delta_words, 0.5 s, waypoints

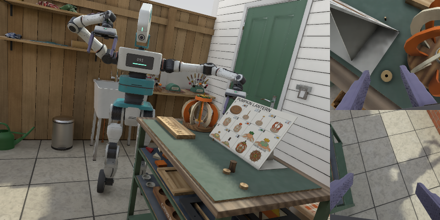R -386 58 1432, -2 87 -50, -100 0 4, 128. L 481 317 1473, -22 87 -44, -89 0 45, 62. Base. Camera 459, 4 24 97, 99 -16 0

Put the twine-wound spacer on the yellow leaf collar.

R right 0 L left 5 down 113 near 13 tipaway 0 B500500500
